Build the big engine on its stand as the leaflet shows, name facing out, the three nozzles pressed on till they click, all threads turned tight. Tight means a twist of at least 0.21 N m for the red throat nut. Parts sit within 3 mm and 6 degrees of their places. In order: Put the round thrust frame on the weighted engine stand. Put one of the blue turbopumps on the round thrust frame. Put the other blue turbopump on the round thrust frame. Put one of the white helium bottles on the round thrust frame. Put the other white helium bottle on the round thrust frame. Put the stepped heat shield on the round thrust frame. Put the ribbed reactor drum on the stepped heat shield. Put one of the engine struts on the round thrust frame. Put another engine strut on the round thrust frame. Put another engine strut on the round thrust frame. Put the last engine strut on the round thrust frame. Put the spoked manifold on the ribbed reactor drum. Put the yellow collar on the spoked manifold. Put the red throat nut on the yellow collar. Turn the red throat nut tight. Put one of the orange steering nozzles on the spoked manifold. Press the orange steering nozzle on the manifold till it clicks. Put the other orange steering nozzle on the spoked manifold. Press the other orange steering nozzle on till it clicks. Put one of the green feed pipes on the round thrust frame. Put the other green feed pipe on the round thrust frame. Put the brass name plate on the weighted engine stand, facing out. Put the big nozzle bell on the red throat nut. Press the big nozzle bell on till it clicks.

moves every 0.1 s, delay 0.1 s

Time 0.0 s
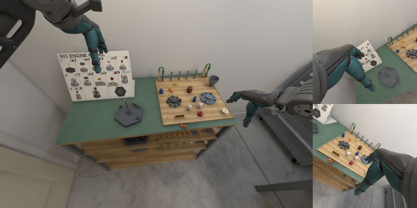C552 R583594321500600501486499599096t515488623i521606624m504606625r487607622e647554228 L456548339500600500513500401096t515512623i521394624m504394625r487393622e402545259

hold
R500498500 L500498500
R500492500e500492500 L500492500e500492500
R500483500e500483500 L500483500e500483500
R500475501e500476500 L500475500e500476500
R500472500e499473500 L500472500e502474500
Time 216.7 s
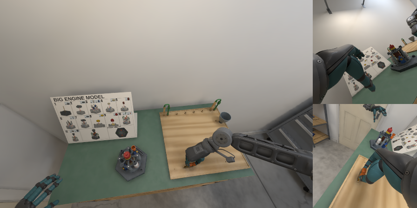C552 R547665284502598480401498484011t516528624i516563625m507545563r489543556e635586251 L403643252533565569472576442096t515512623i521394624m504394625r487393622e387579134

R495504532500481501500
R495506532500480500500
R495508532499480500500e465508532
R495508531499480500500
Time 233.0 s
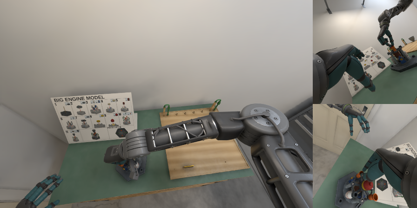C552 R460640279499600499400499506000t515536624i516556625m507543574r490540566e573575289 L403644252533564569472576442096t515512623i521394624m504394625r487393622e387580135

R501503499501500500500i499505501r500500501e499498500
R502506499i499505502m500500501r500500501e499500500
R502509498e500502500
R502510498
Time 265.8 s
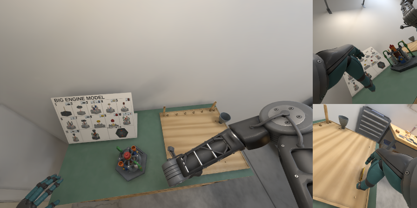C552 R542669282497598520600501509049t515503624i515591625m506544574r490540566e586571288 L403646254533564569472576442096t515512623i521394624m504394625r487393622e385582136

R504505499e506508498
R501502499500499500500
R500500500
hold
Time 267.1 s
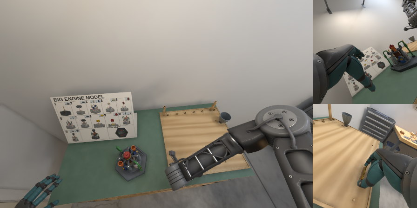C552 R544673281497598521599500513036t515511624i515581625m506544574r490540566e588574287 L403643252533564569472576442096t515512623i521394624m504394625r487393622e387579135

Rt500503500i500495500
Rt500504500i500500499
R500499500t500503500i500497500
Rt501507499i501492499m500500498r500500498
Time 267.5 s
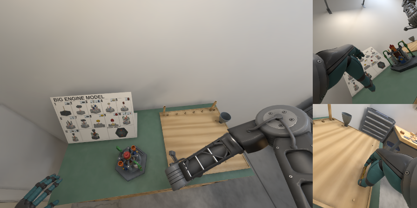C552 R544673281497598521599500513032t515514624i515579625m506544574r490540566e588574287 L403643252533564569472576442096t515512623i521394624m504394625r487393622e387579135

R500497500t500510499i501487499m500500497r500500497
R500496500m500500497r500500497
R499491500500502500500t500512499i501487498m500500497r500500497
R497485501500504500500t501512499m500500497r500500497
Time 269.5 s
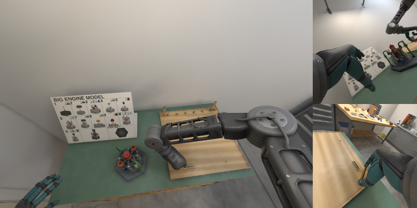C552 R527658286516598513565499424031t515514624i515576625m506545564r490542556e580577288 L403643252533564569472576442096t515512623i521394624m504394625r487393622e387579135

R487494504500520501500
R487494504500520501500
R488494504500520500500
R488494504500520500500e500499500
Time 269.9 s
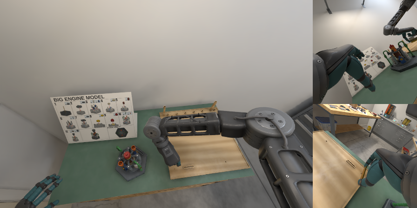C552 R522655288519598509541500409031t515514624i515576625m506545564r490542556e580578288 L403643252533564569472576442096t515512623i521394624m504394625r487393622e387579135

R488494504500520500500
R488493505501521500500
R487494505500521500500
R487494504500520500500
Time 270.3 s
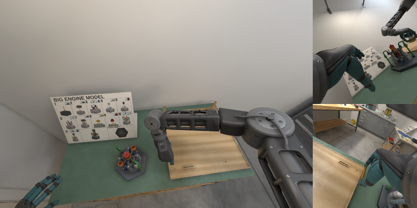C552 R517652289521598503514500401031t515514624i515576625m506545564r490542556e580579288 L403643252533564569472576442096t515512623i521394624m504394625r487393622e387579135

R488494504500520500500
R488493505500520501500e506497499
R489494505500520501500
R488493505500520500500
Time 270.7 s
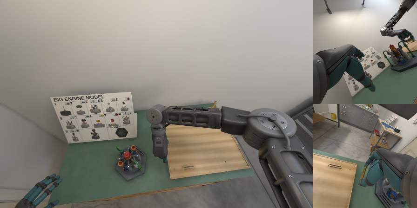C552 R512650291520598497486500401031t515514624i515576625m506545564r490542556e581579288 L403643252533564569472576442096t515512623i521394624m504394625r487393622e387579135

R488494504500520500500
R488494504501520500500
R489494504501520500500
R488493504500520500500e509495498
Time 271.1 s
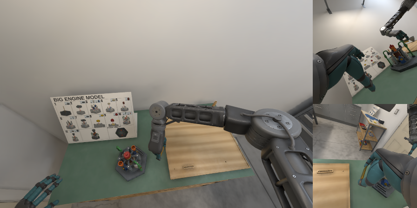C552 R508648292519598492462500407031t515514624i515576625m506545564r490542556e583579287 L403643252533564569472576442096t515512623i521394624m504394625r487393622e387579135

R488493504500521501500
R488494504500520501500
R488494504500520500500
R488494504500520500500
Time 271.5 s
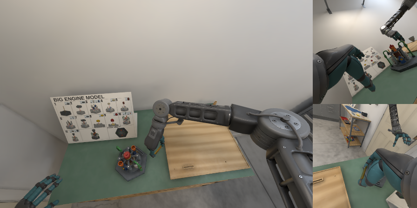C552 R502645294515598487435500424031t515514624i515576625m506545564r490542556e587578287 L403643252533564569472576442096t515512623i521394624m504394625r487393622e387579135

R488493504500521500500
R489494504500520501500e511493497
R489494504500520501500
R488494504500520500500
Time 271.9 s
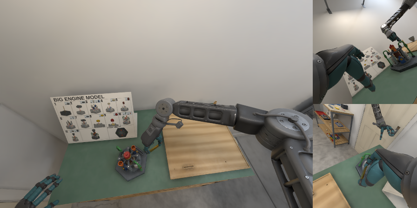C552 R497642295511598483416500445031t515514624i515576625m506545564r490542556e590577286 L403643252533565569472576442096t515512623i521394624m504394625r487393622e387579135

R489494504500521500500
R489493504501520500500
R489493504501520500500
R488493504500520500500e505488499
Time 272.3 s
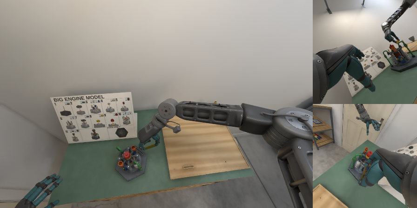C552 R493640297506598481404500471031t515514624i515576625m506545564r490542556e593574285 L403643252533564569472576442096t515512623i521394624m504394625r487393622e387579135

R488494504500520501500e502484499
R489494504500520501500e502484499
R489494503500521500500
R489493503500521500500
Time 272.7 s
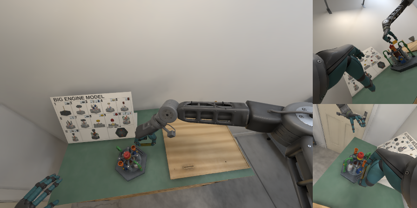C552 R488637298500598480400499499031t515514624i515576625m506545564r490542556e594568285 L403643252533564569472576442096t515512623i521394624m504394625r487393622e387579135

R488494503500520500500
R488494504500520500500
R488496503500520500500e487468499
R489497503500521500500
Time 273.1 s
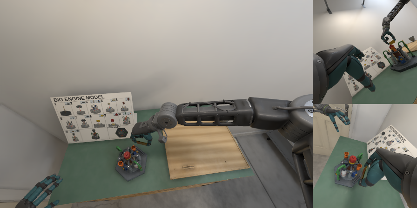C552 R483635300494598480404499527031t515514624i515576625m506545564r490542556e593561285 L403643252533564569472576442096t515512623i521394624m504394625r487393622e387579135

R489500503500520500500
R489503503500519500500e479476499
R491512503500516500500e486497503
R494523502500512500500e493515506
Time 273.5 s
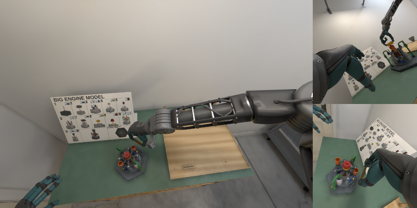C552 R478635301489598483414499551031t515514624i515576625m506545564r490542556e585548284 L403643252533564569472576442096t515512623i521394624m504394625r487393622e387579135

R497535501500507500500e495527508
R498543500e495532508
R499547501e493537508
R500547500e494538506
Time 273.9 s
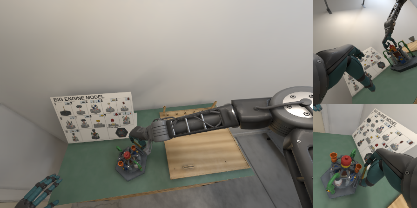C552 R477650301488598483419500558031t515514624i515576625m506545564r490542556e582556287 L403643252533565569472576442096t515512623i521394624m504394625r487393622e387579135

R500540500e495533504
R500529500 Le501502499
R500515501
hold
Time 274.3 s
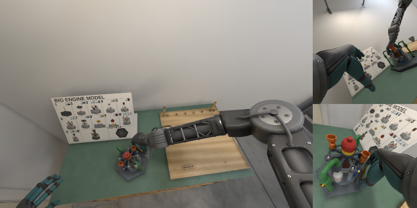C552 R476667303488598483419500558031t515514624i515576625m506545564r490542556e579572289 L402646254533565569472576442096t515512623i521394624m504394625r487393622e385582136

hold
hold
hold
R499501499
R498502499501500499500
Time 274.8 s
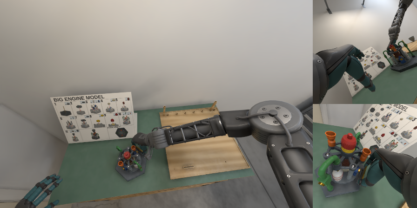C552 R477665301488598483419500558031t515514624i515576625m506545564r490542556e580571288 L403643252533565569472576442096t515512623i521394624m504394625r487393622e387579134

R497505500501500498500
R497507500501501498500
R498508500
R499508500500500499500
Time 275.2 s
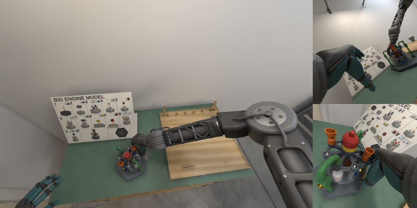C552 R476667301490598484419501558031t515514624i515576625m506545564r490542556e578572289 L403643252533564569472576442096t515512623i521394624m504394625r487393622e387579134

R500507500
R500505500i501490499m500500499r499501499
R500503500
hold
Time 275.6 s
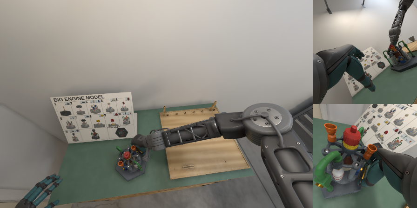C552 R476669301490598484419501558032t515513625i515575625m506545563r490543556e577574289 L403643252533564569472576442096t515512623i521394624m504394625r487393622e387579134

hold
R501501500498499503500
R501500501495499505500
hold
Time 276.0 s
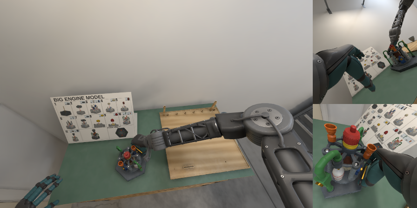C552 R476669301488598483418500558032t515513625i515575625m506545563r489543555e578574289 L403643252533564569472576442096t515512623i521394624m504394625r487393622e387579134

Rt501514498
R499500501
R499501501
hold
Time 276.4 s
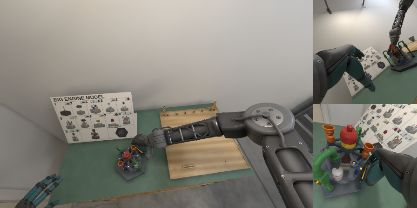C552 R476670301486597480418500557032t515513624i515576625m506545563r489543555e578574289 L403643252533564569472576442096t515512623i521394624m504394625r487393622e387579134

R499500501500500501500
R500500501
hold
R500500500
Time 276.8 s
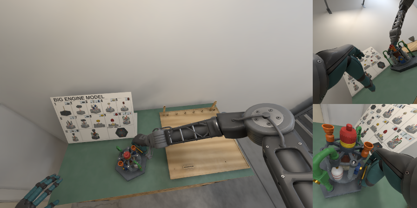C552 R476670301486597480418500557031t515513624i515576625m506545563r489543555e579574289 L403643252533564569472576442096t515512623i521394624m504394625r487393622e387579134

R500500499
R499500499
hold
R499500500
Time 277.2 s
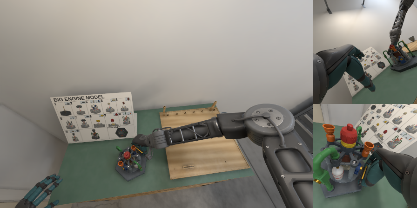C552 R476670301486597480418500557031t515514624i515576626m506545563r489543555e579575289 L403643252533564569472576442096t515512623i521394624m504394625r487393622e387579134

R499500501
hold
hold
hold
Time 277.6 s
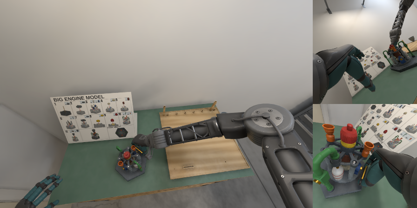C552 R476670301486597480418500558031t515514624i515576626m506545563r489543555e579575289 L403643252533564569472576442096t515512623i521394624m504394625r487393622e387579134

R499502501
R499504501
hold
hold
hold
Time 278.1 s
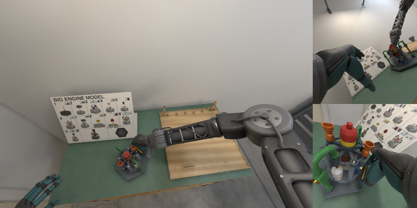C552 R476671301486597480418500557031t516513624i515575625m506545563r489543555e579575289 L403643252533564569472576442096t515512623i521394624m504394625r487393622e387579134

R500500500t500507499i501495499
R500499500t499500500i500499500
Rt500498500i500502500
R500498500t500496500i500504500
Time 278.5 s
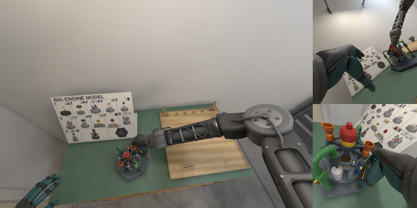C552 R476670301486597480418500558033t515513624i515576625m506545563r489543555e579575289 L403643252533564569472576442096t515512623i521394624m504394625r487393622e387579134

R500495500t500490500i500512500m500499503r500499503e500494500
R502491500t500487500i500515500m500499506r500499505e500489501
R509484503500501500500t500493500m500500506r501499505
R520481507501503499500m500500506r501499505
